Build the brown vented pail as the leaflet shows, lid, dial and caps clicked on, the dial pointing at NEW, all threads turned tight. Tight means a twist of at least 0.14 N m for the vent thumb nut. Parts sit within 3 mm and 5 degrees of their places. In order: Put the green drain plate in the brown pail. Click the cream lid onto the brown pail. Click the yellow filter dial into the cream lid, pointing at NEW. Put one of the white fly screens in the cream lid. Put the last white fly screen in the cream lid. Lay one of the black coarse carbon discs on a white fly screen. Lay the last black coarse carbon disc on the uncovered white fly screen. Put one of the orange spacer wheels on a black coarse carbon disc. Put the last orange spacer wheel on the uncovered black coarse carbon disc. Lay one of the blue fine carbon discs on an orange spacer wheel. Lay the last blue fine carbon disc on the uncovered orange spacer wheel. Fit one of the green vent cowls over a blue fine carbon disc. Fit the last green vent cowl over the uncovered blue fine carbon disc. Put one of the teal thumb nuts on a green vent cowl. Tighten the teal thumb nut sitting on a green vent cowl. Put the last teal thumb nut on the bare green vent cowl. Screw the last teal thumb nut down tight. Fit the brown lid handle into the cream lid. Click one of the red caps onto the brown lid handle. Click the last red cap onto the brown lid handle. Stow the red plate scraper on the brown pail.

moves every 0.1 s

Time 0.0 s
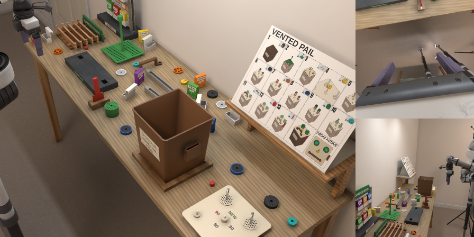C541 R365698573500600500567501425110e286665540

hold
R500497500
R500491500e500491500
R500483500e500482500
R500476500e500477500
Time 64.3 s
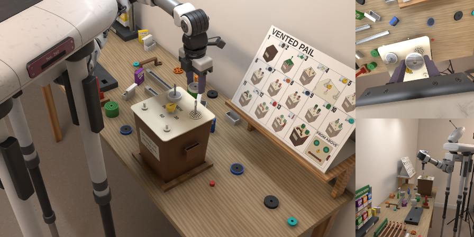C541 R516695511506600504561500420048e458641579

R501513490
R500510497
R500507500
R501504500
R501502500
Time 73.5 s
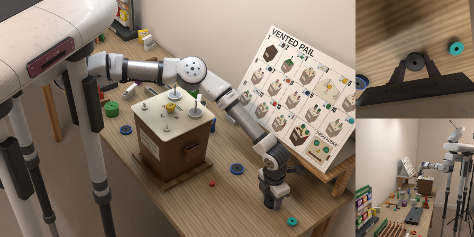C541 R583778466511599505544500410048e511679508

R500478500
R500462500
R500451500
R501443500
R500440500
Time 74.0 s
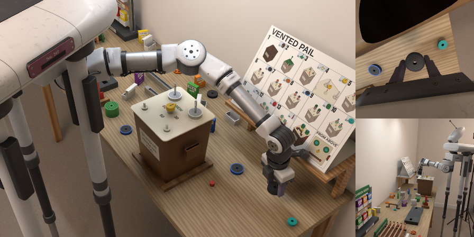C541 R584757466511599505544500410048e511665513

R499438500
R498438501
R494442504
R487448509500499501500
R474458517500498501500e485476534
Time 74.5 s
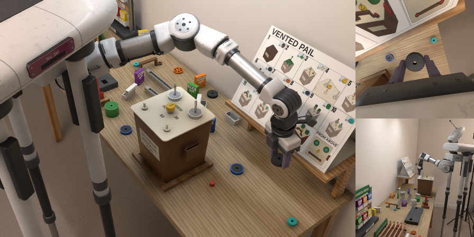C541 R580725468511599505544500410048e506647519

R462466525500497501500e483489551
R456471530500496500500e481500558
R453473531500496500500e478504557
R452474531500496501500e476506552
R453474532500495501500e474505547
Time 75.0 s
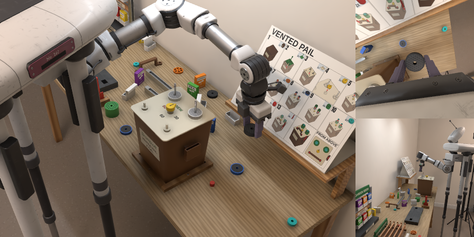C541 R557708482511599506550500413048e494645548

R453474532500495501500e469497542
R452475532500495501500e467498540
R451478532500495501500e466503539
R451482533500495501500e463501536
R454487531500496501500
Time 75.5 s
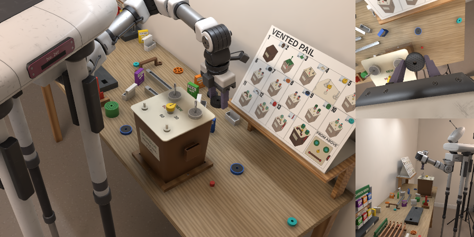C541 R531695499511599507558500418048e476644569

R459492527500497501500
R469502520500498501500
R481510512500498501500
R491513505
R497511502
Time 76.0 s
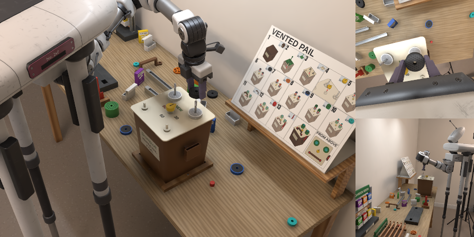C541 R516697508510599507561500421048e463645579

R500507500
R501504500
hold
R500501500
hold
hold
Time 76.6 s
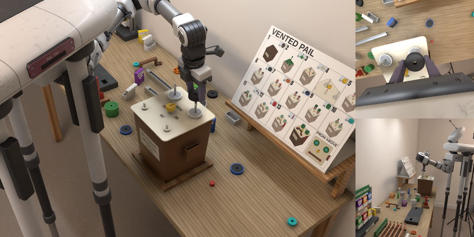C541 R516699508510599507561500421048e463646579

hold
R501504500
R501508500
R500510500
R500510500
R500512500
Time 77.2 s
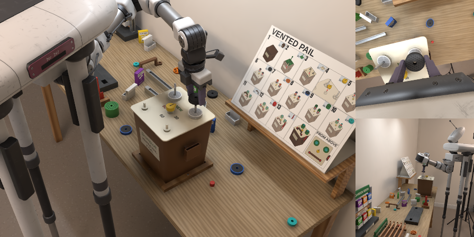C541 R517703508510599507561500421048e463648579

R500514500
R500516500
R500517500
R500517500
R500517500
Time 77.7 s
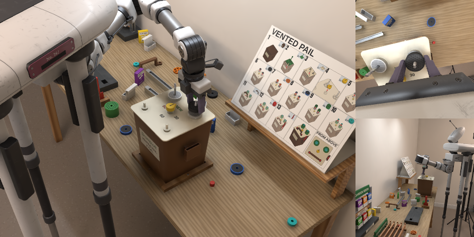C541 R517711508510599507561500421048e464651580

R500512500
R500506500
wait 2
R500500500
hold
R500500500500500500512
hold
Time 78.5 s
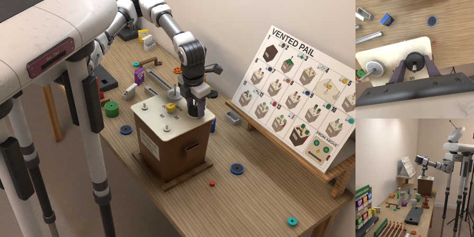C541 R517715508510599507561500421048e465653580

hold
hold
R500499500
R500491500
R500481500
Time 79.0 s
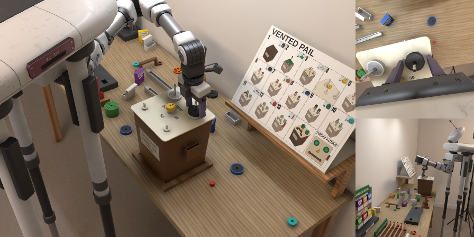C541 R517714508510599507561500421060e465652580

R500471502
R501466505
R503469514
R506478524
R510489539500499499500
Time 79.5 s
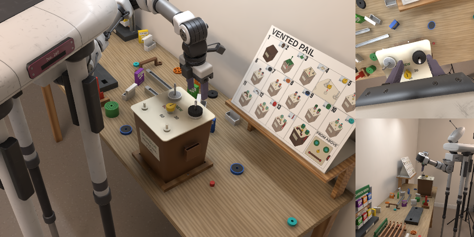C541 R518698514510599507561500421060e459647581

R512498550501499499500
R513507556501499499500
R513515556501499498500
R513523554502499498500
R512529551502499498500
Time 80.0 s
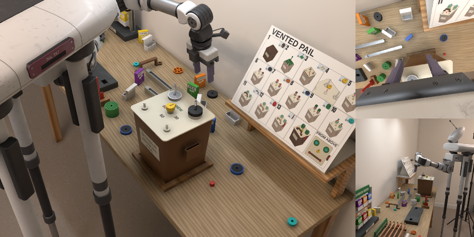C541 R524703543512599509562500422060e445654589

R512532549502499498500
R512533549502499498500
R512533549502499498500
R511533549e490524505
R511533549501499498500e491524504
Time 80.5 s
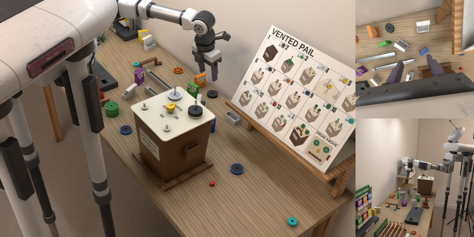C541 R530721570514598512563500423060e437666593

R512534549502498498500
R512533549502498498500
R512533548502499498500
R512533548
R512533548501499498500
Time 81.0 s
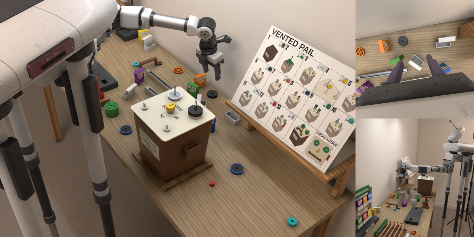C541 R535739596516598514565500424060e436676593

R512532545501499498500
R511531541
R508529529501500499500
R505525515
R503517505
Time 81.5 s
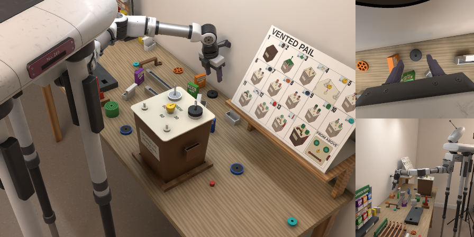C541 R539755615518597515566500424060e441685592

R502512501
R501507500
R500504499
hold
hold
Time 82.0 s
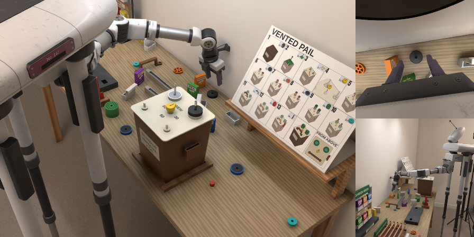C541 R539759615518597515566500424060e442687591

hold
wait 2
R501511500501499500500
R501524500
R500534500
R499537500e503522495
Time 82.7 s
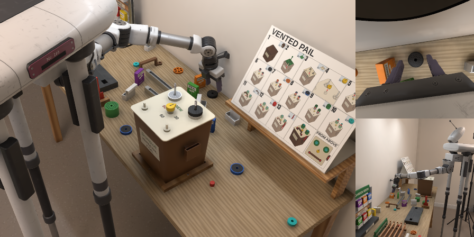C541 R539770615518597516566500425060e443691590

R500530500
R500520500
R500509501
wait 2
R500500500500500500485
hold
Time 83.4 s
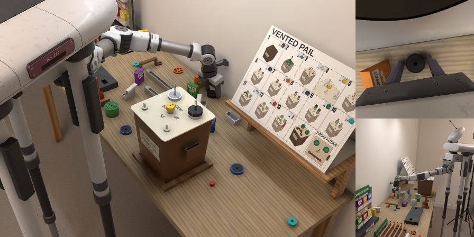C541 R539777615518597516566500425060e444696589

hold
hold
hold
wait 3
R500491500
R500479500
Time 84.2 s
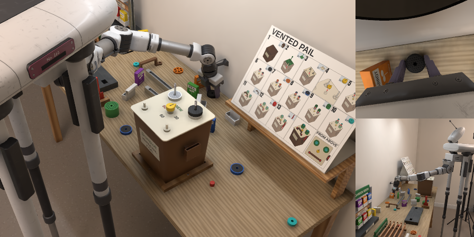C541 R539776615518597516566500425048e444696589

R500464500
R499453498500499500500
R496447492500497500500
R492446485500494500500
R487450474500489500500e486477505
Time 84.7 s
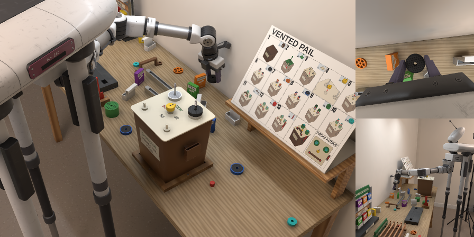C541 R538751612518597518570500428048e439682592

R482456465499484500500e486479504
R479460460499481500500e488478503
R478462458500478501500
R478462458499476501500
R478462458499474500500
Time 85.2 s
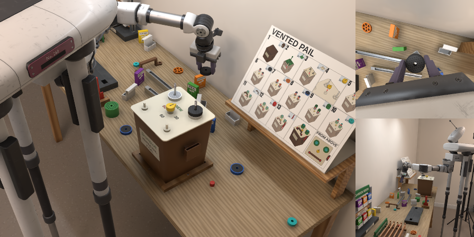C541 R527729591510597523591500458048e433670593

R478461458499473500500
R477461457499473501500
R478461457499473501500e508471494
R478462457500472500500e507461491
R477463456500472500500e507460489
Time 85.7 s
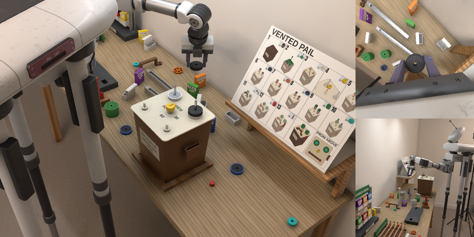C541 R516708568499597525600499506048e435654591

R477464455499473501500e508466489
R476470452499474501500
R475477449499475500500
R475485450499478500500
R478491455499482501500e513492494
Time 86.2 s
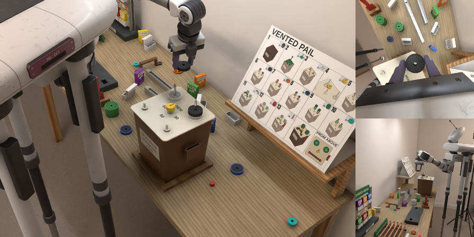C541 R503694542489597522587499550048e440639585

R484502467499487501500e513500497
R490510479499492500500
R495513490
R499511496
R501507499
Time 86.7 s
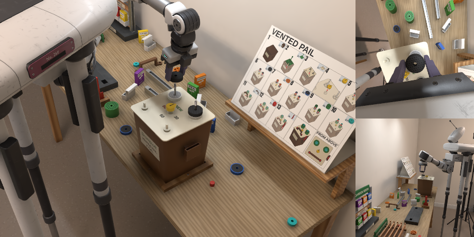C541 R498698532486597520580499561048e444639584

R501504500
R500502500
hold
hold
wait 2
R499503500
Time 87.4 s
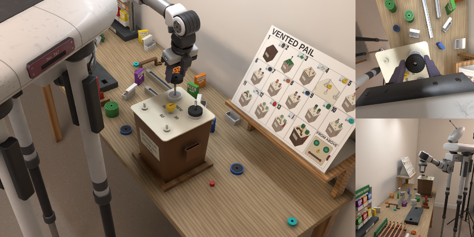C541 R498699532486597519580500561048e444640584

R498507501
R498509501
R499510500
R500512500
R500514500
